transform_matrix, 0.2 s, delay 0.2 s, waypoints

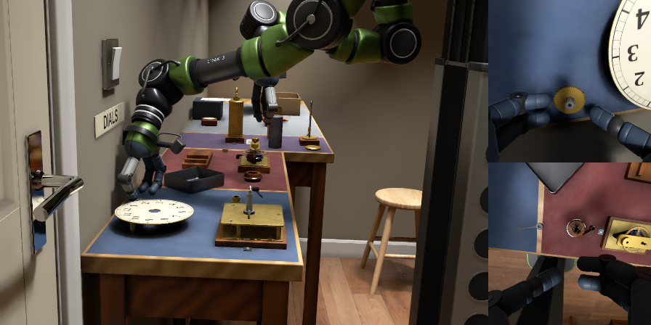R 320 -114 142, -4 -4 -100, 17 -98 3, 17, tips 0 -17 130, 12 16 131, -12 16 131. L 580 83 17, 6 0 -100, 35 94 2, 42, tips 0 30 129, 12 -29 131, -12 -29 131. Base. Camera 417 1187 349, -4 -97 -23, -100 3 3
right matrix: 0.984 0.175 -0.042 0.320 0.173 -0.984 -0.037 -0.114 -0.048 0.029 -0.998 0.142; gripper: 0.017; thumb: 0.000 -0.017 0.130; index: 0.012 0.016 0.131; middle: -0.012 0.016 0.131
left matrix: -0.937 0.345 0.057 0.580 0.346 0.938 0.001 0.083 -0.053 0.020 -0.998 0.017; gripper: 0.042; thumb: 0.000 0.030 0.129; index: 0.012 -0.029 0.131; middle: -0.012 -0.029 0.131
base: 0.000 0.000 0.000

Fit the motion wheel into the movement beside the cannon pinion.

right matrix: 0.984 0.175 -0.043 0.321 0.173 -0.984 -0.038 -0.114 -0.049 0.030 -0.998 0.143; middle: -0.012 0.016 0.130
left matrix: -0.936 0.345 0.066 0.580 0.346 0.938 -0.004 0.083 -0.063 0.019 -0.998 0.001; gripper: 0.037; thumb: 0.000 0.026 0.129; index: 0.012 -0.025 0.131; middle: -0.012 -0.025 0.131
